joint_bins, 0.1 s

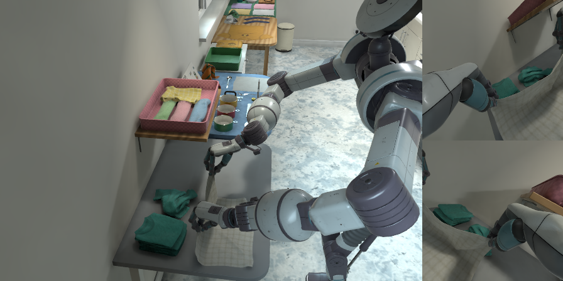R joints 67 33 -84 114 -1 -65 81, 648 70 907, 34 18 -92, 90 22 38, 0, tips 19 50 154, 29 63 155, 6 59 153. L joints -66 106 40 111 150 20 -55, 642 388 907, 34 -18 -92, -90 21 -37, 0, tips 20 -49 153, 31 -61 154, 7 -59 154. Torso joints 537. Base. Camera 456 1285 1892, 13 -82 -56, -99 -15 -1

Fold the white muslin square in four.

127 128 128 129 126 127 129 1 128 128 128 128 128 128 128 128 128 127 127 128 129 127 128 128 1 128 128 128 128 128 128 128 128 128 128 128 128 128
